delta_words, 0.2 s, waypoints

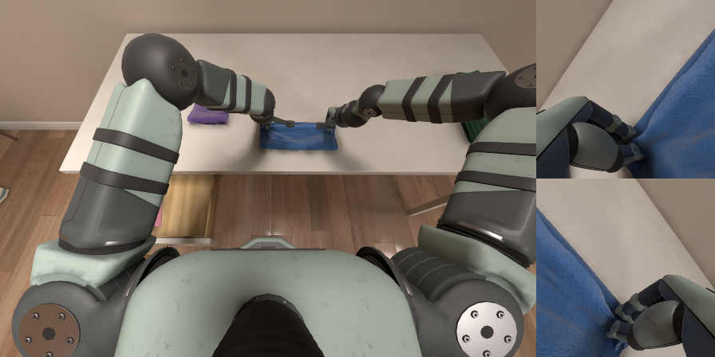R 220 573 459, -1 100 0, 3 0 100, 0, tips 14 31 105, 18 44 106, 3 42 106, -10 38 103. L -2 572 468, -1 100 -1, -4 -1 -100, 0, tips 12 -32 105, 18 -45 106, 3 -40 106, -11 -38 102. Base. Head 0 66. Camera 1396, 0 91 40, 100 0 0

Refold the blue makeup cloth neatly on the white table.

R away 1 tipaway 0t504536480i498478489m502489493r500500500 L down 1 tipaway 0t505465480i497524488m502512493r500500500 B500500500
